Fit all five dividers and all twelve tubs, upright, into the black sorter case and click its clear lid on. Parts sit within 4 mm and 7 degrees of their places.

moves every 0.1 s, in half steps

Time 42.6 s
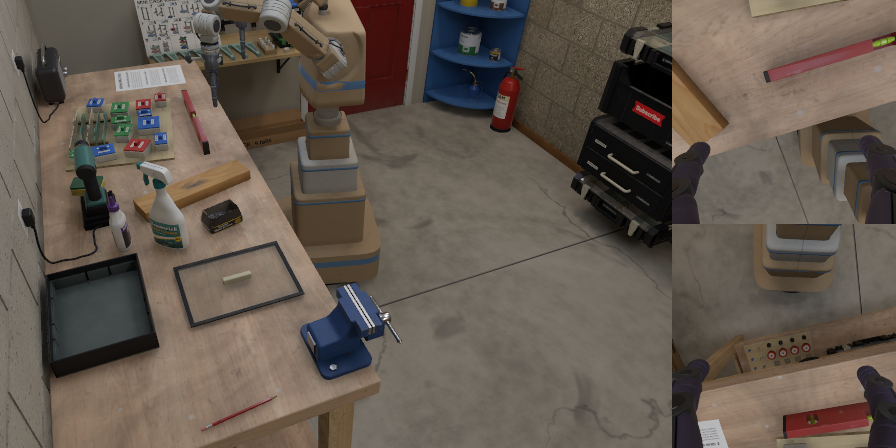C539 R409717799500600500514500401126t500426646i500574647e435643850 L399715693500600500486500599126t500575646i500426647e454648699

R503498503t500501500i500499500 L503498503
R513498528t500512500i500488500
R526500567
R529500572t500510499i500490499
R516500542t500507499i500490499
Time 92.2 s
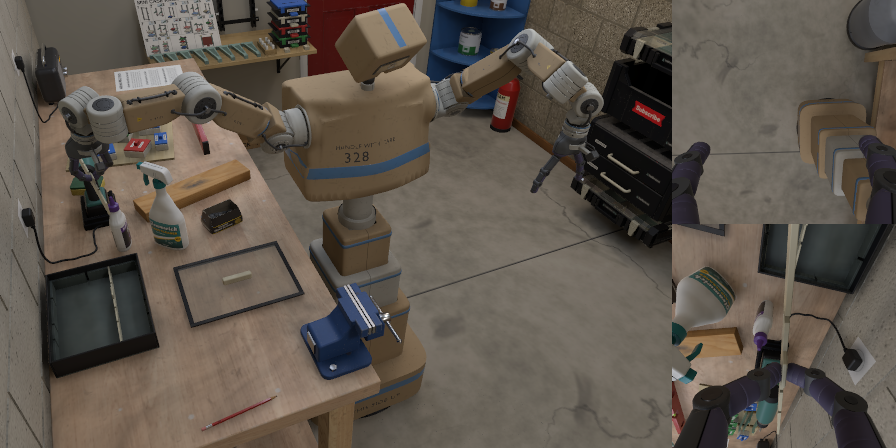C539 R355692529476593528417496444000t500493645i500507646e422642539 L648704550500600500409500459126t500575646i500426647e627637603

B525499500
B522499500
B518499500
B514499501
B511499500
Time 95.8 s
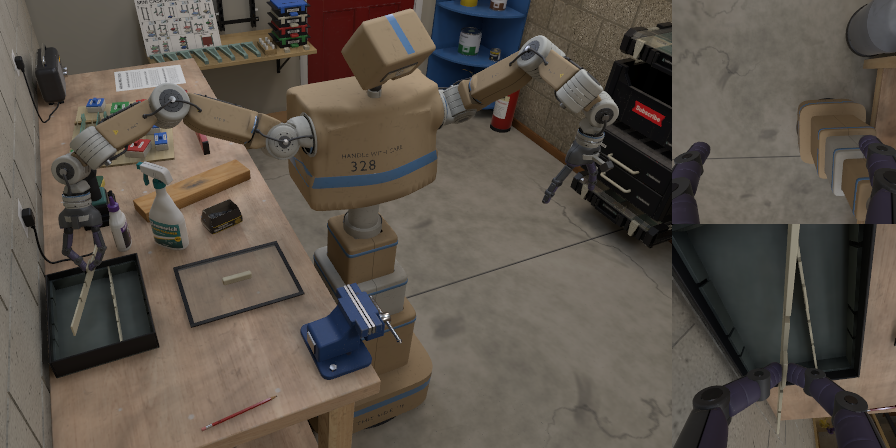C539 R354731492506593464598501519000t500493645i500507646e400658553 L652704540500600500409500459126t500575646i500426647e631637592

R470534500499458504500
R480540501499472502500
R490540503497486501500
R497536503
R501520503
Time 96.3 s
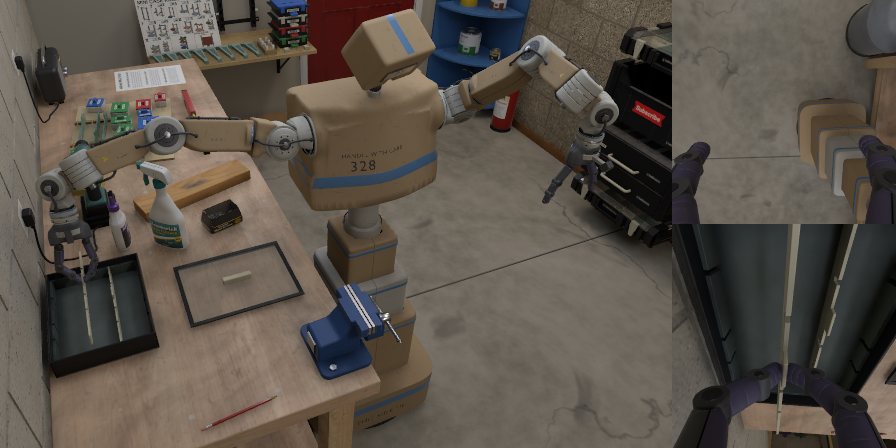C539 R349741492513593465591503542000t500493645i500507646e398671545 L652704541500600500409500459126t500575646i500426647e631637592

hold
hold
hold
hold
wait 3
R492500505503502492500
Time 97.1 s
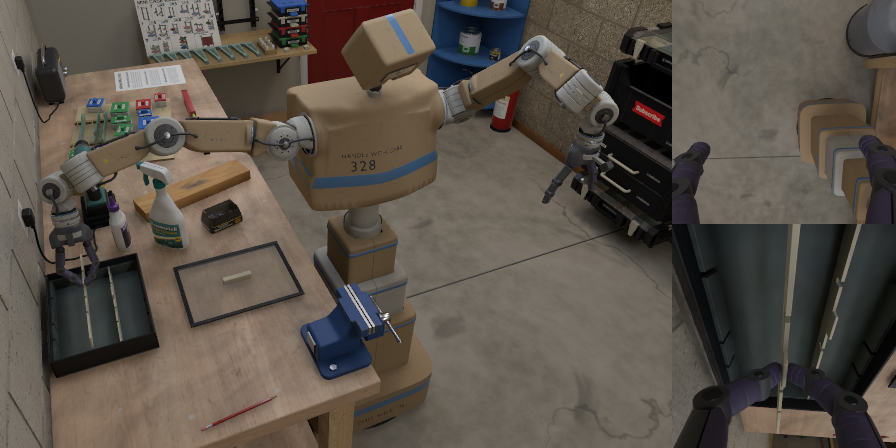C539 R349743492513593465591503541000t500493645i500507646e398672545 L652704541500600500409500459126t500575646i500426647e631637592

R485504512503502486500e495598468
R493512514507500488500e497598480 Le498502495
R503516510e498554493
R506508502e501514496
R509508499e501506498
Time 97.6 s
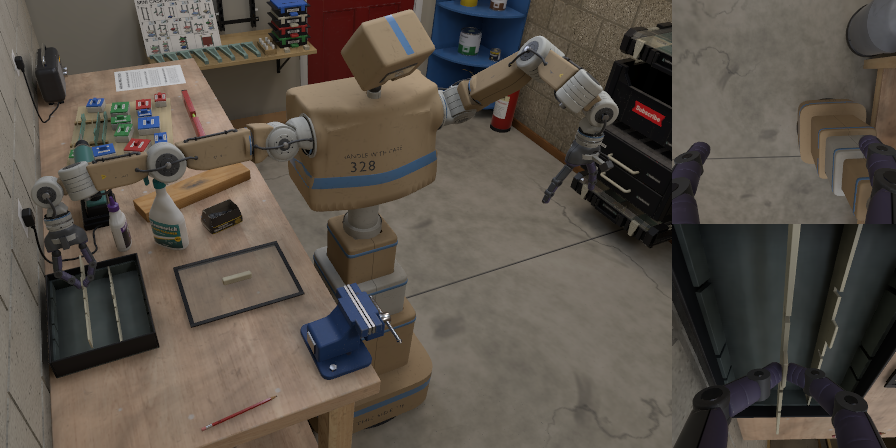C539 R347746493519593468591495541000t500493645i500507646e398687541 L652704541500600500409500459126t500575646i500426647e631638592

R506502500496500501500e499502504
R504506501494498498500e497510508 Le499502496
R502504505494500498500e497514508 Le499500496
R502502505496500499500e499518504 Le499500496
Re499516502
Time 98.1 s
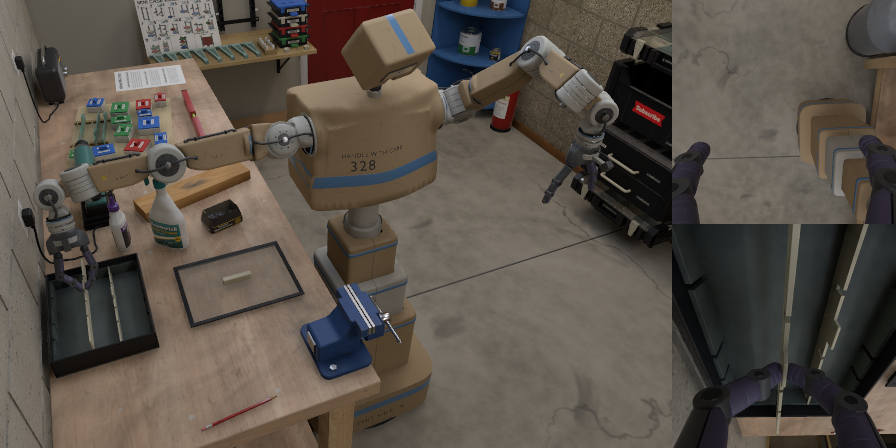C539 R348747493521591465591495541000t500493645i500507646e397688542 L652704541500600500409500459126t500575646i500426647e631638592

hold
hold
hold
hold
R497510508500498506500e491482518
R502520507497498509500e488466534
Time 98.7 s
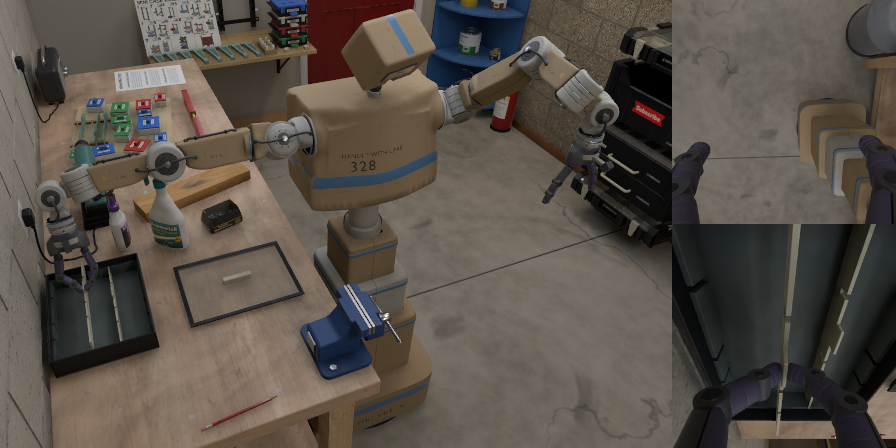C539 R347749493518592466591498542000t500493645i500507646e397687543 L652704540500600500409500459126t500575646i500426647e631638592

R506516507
R507506505496502501500
R501502503
hold
hold
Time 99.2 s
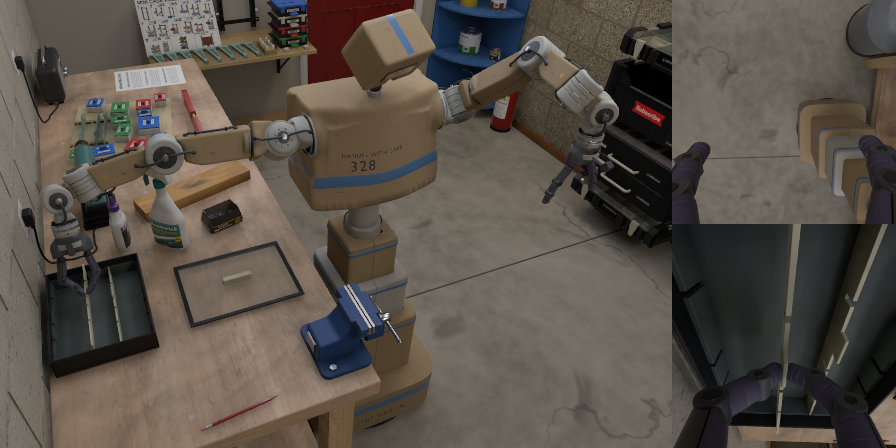C539 R347752493517591464591499542000t500493645i500507646e395684547 L652704540500600500409500459126t500575646i500426647e631638591

hold
R505498504
R509498505
R507498505
hold
R501498503
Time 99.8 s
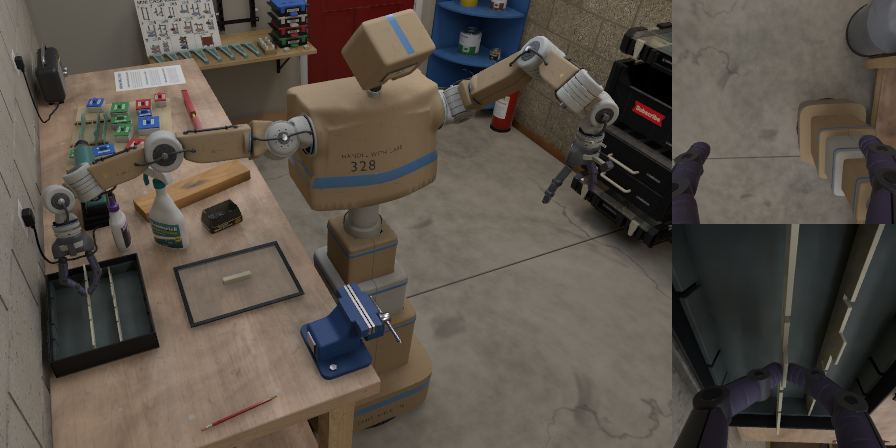C539 R348752493517591463591500542000t500493645i500507646e395683547 L652704541500600500409500459126t500575646i500426647e631638592

R499500502
hold
hold
hold
R503510503
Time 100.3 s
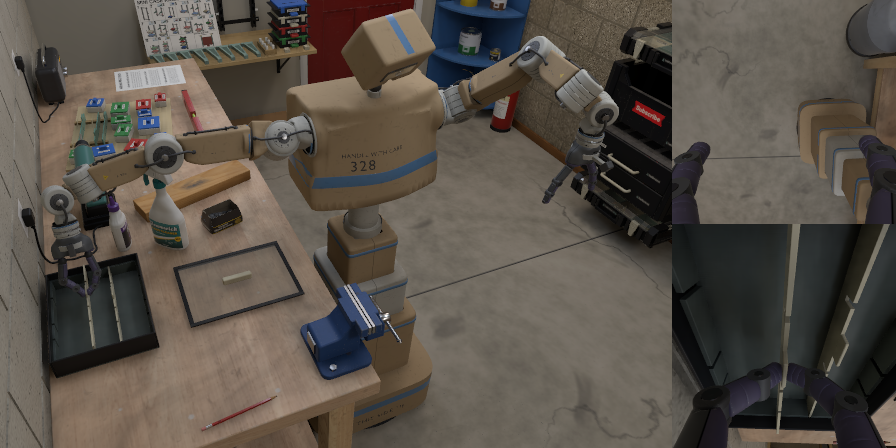C539 R348753493517591464591499542000t500493645i500507646e395684547 L652704541500600500409500459126t500575646i500426647e631638592

R503524503
R503528503
R501522503
R501514503
R503508503
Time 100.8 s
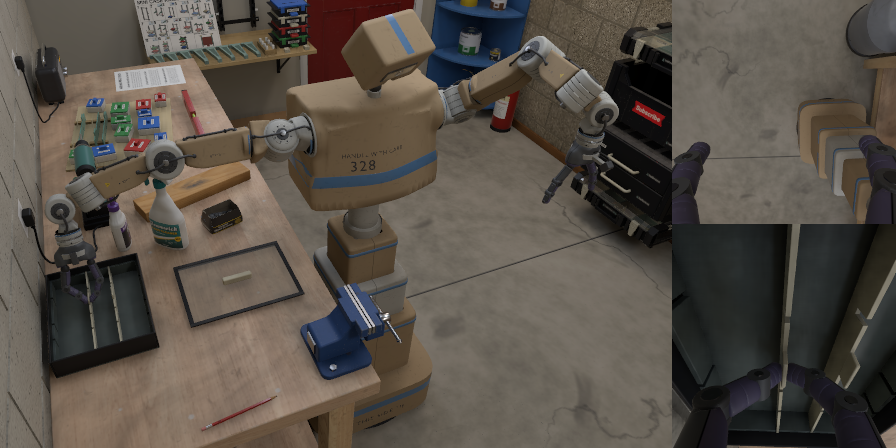C539 R348759493518591463591499542000t500493645i500507646e396688546 L652704541500600500409500459126t500575646i500426647e631638592

hold
hold
hold
R503498503t500516492i500476486
Rt500506497i500491496
Rt500499500i500501500
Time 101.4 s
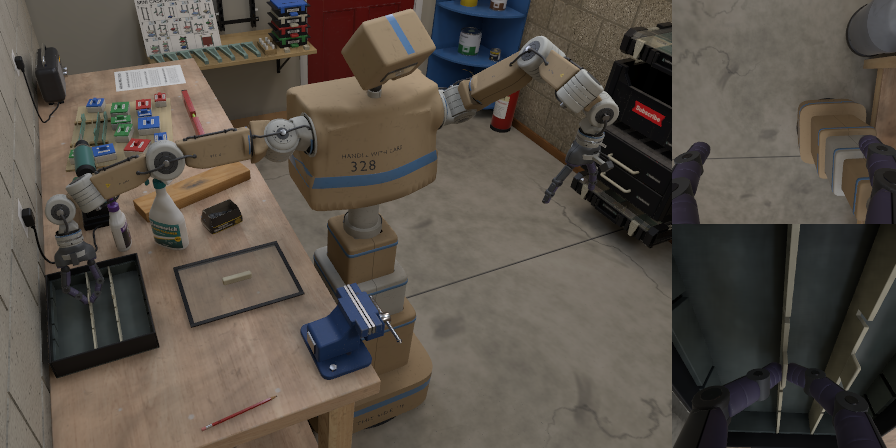C539 R348759493517591463591500542000t500492645i500507646e396688546 L652704541500600500409500459126t500575646i500426647e631638592

Rt500497500i500503500
Rt500495500i500505500
Rt500493500i500507500
hold
Rt500498501
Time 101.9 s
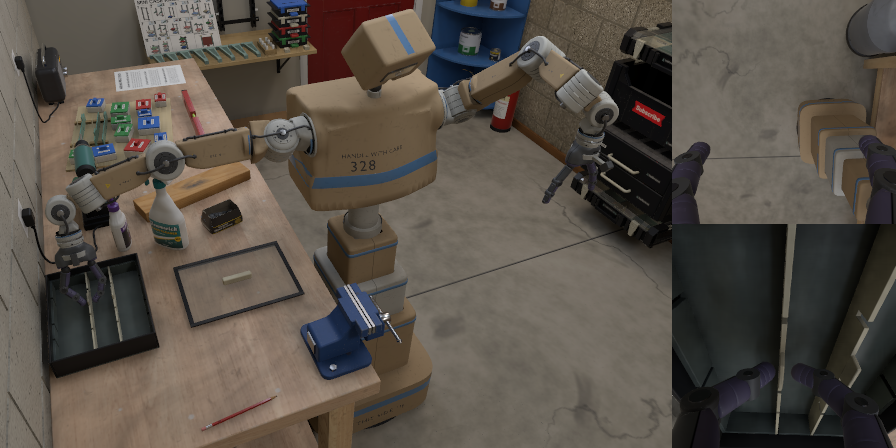C539 R348760493517591464591499542014t500484645i500515646e396688546 L652704541500600500409500459126t500575646i500426647e631638592

R502492505
R501478504
R501460503
R503432503
R505408504
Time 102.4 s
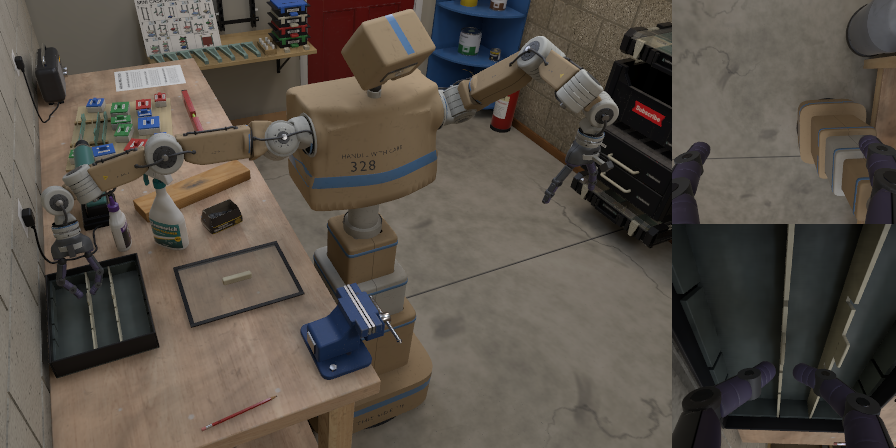C539 R347750493517592464591500542015t500484646i500515646e395684547 L652704541500600500409500459126t500575646i500426647e631638592

R504390506
R506384513502500501500
R512388536506502502500
R519394558511504504500
R526394575513506505500
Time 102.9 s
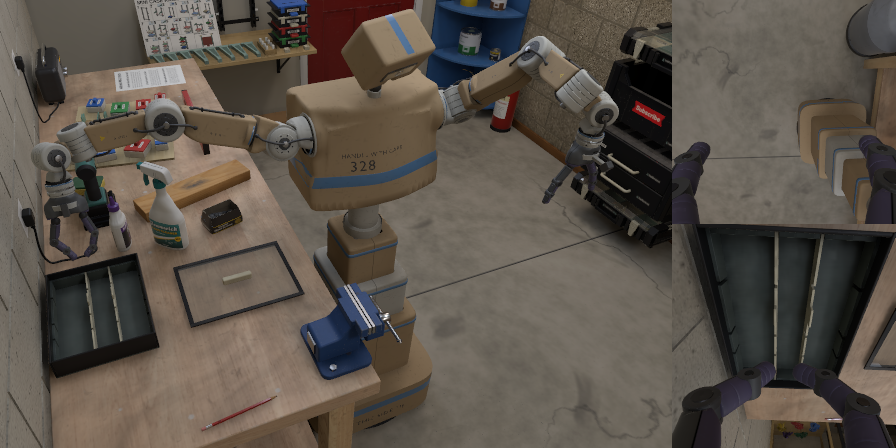C539 R350723501513594469592500540015t500484646i500516646e398664552 L652704541500600500409500459126t500575646i500426647e631638592

R527392582517508506500
R524402579516508504500
R520416567514506503500
R515438552512504502500
R510456538508504501500
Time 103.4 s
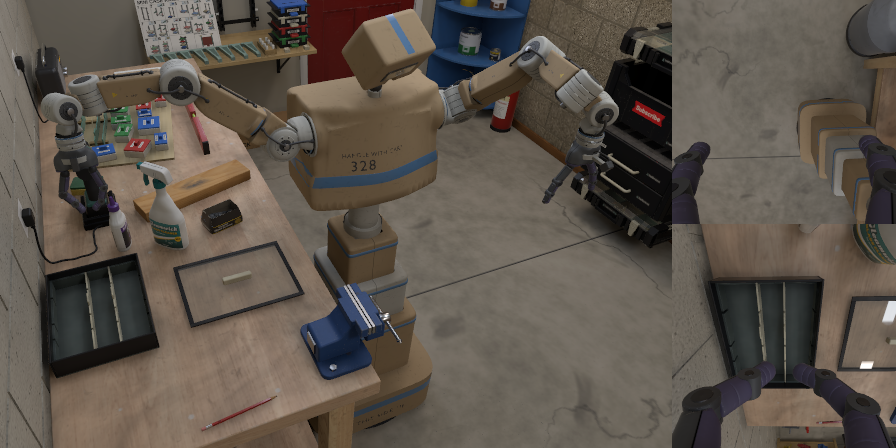C539 R354703517507598479594500535015t500484646i500516646e408642558 L652704541500600500409500459126t500575646i500426647e631638591

R507478522504502499500
hold
hold
hold
hold
B497500500
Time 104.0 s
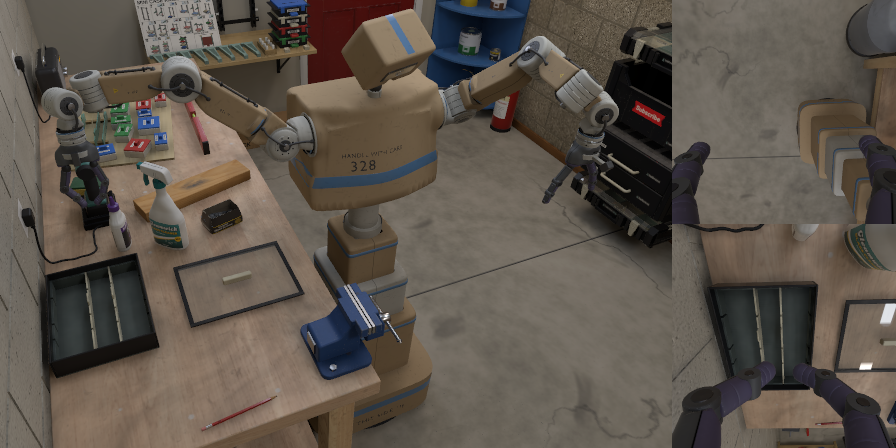C539 R355701518507598481594500534015t500484646i500516646e410641559 L652704541500600500409500459126t500575646i500426647e631638591

B492500500
B486501500
B479501500
B473501501
B467502501
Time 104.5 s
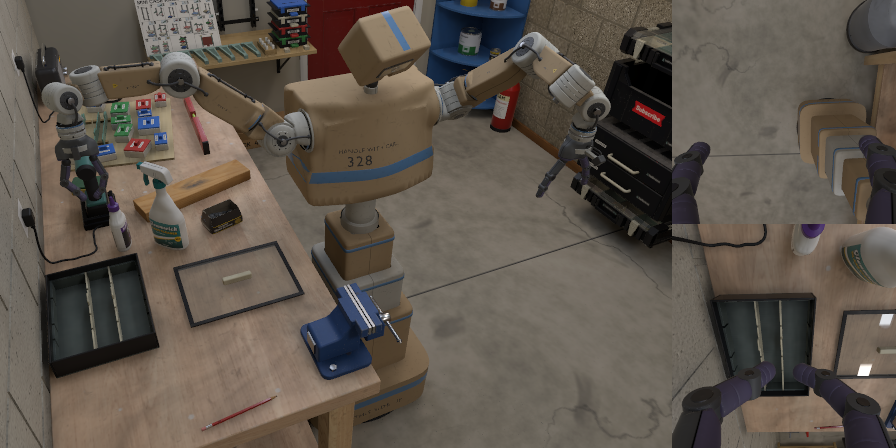C539 R352701526507598481594500534015t500484646i500516646e406641567 L649704548500600500409500459126t500575646i500426647e628637600

B461502501
B455502500
B451502501
B445503501
B442503501
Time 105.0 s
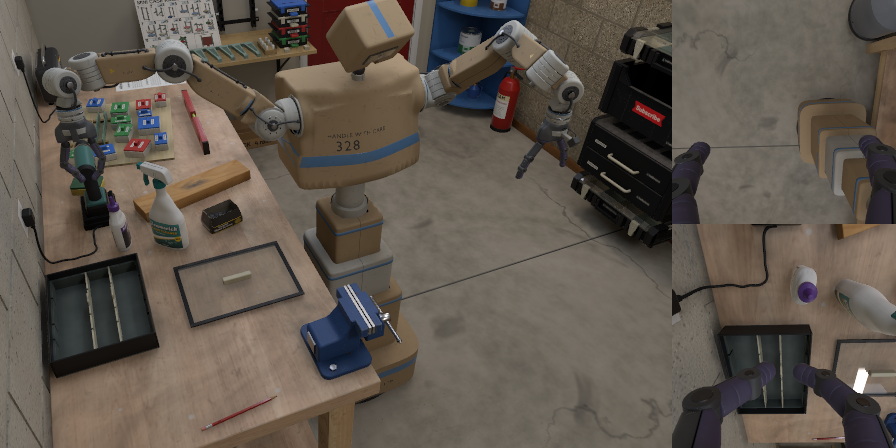C539 R343701547507598481594500534015t500484646i500516646e398641588 L641704570500600500409500459126t500575646i500426647e620637621

B436503501
B433503501
B430503501
B426503501
B424504501
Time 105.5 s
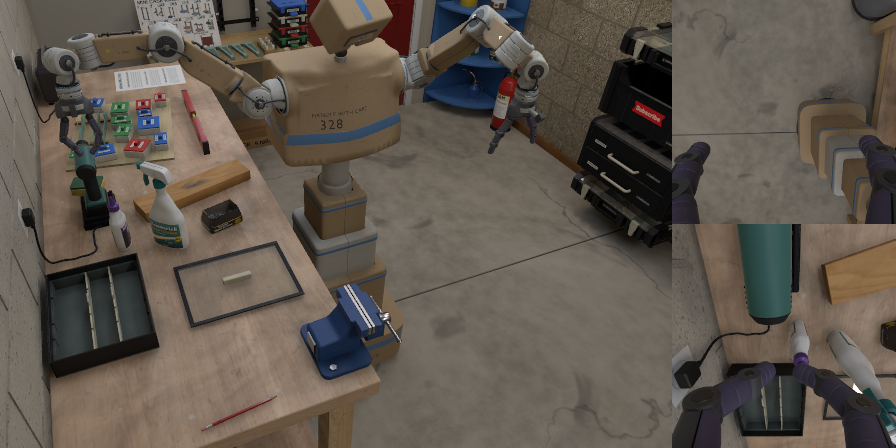C539 R331701578507598481594500535015t500484646i500516646e386641620 L628704603500600500409500459126t500575646i500426647e607637654

B424504501
B423504501
R502496501 B422503501
B422503501
B423504501
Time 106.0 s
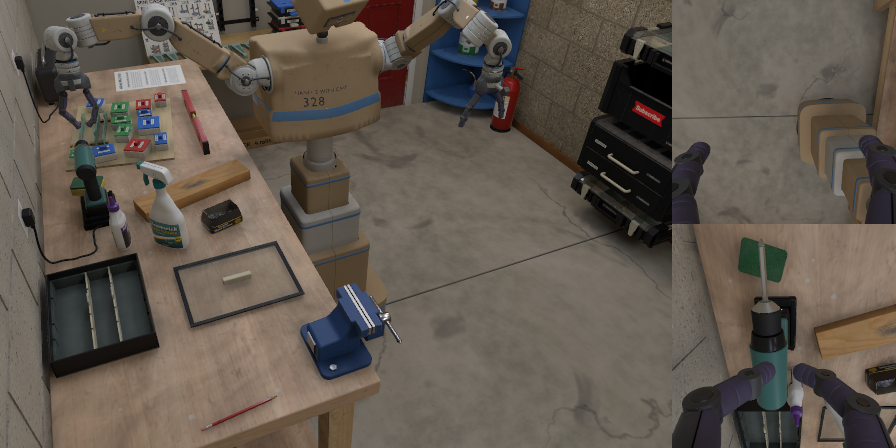C539 R316701615507598481594500535015t500484646i500516646e371641656 L614704640500600500409500458126t500575646i500426647e592638691

B422504501
B425504501
B426503502
B428503502
B430503501
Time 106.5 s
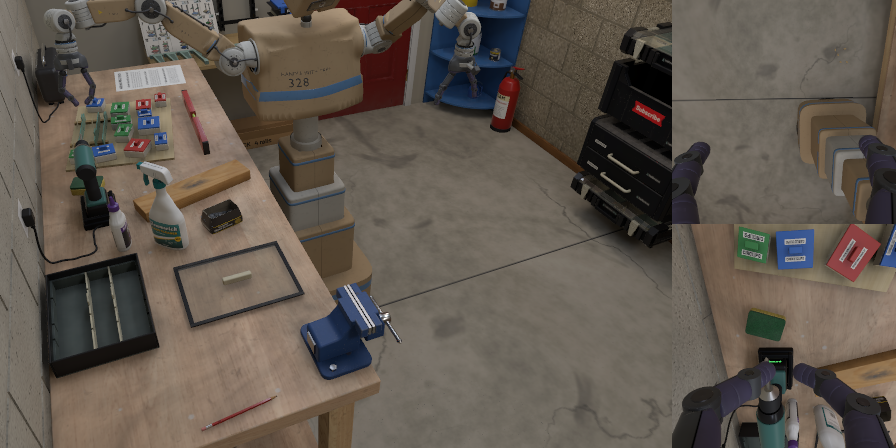C539 R303701649507598481593500536015t500484646i500516646e357641691 L600705676500600500409500458126t500575646i500426647e578638727

B435503501
B438503501
B442503501
B447503500
B452502500
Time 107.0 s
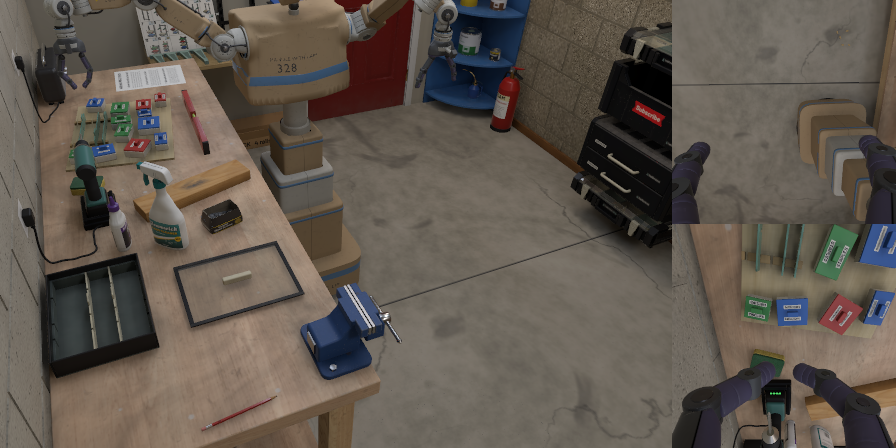C539 R291701678508598481593500536015t500484646i500516646e345641719 L588704706500600500409500458126t500575646i500426647e566638755

B457502501
B463502501
B469502501
B475501500
B482501500
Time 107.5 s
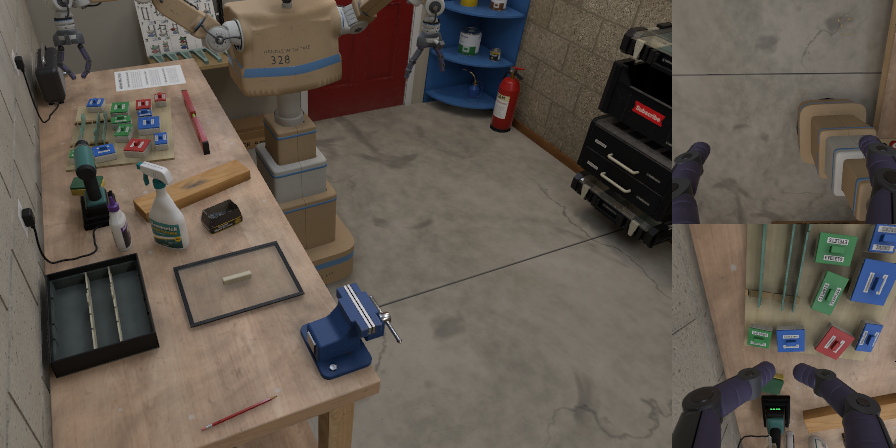C539 R284701694508598481593500536015t500484646i500516646e339641736 L581704723500600500410500457126t500575646i500426647e559638773

B487501500
hold
hold
hold
hold
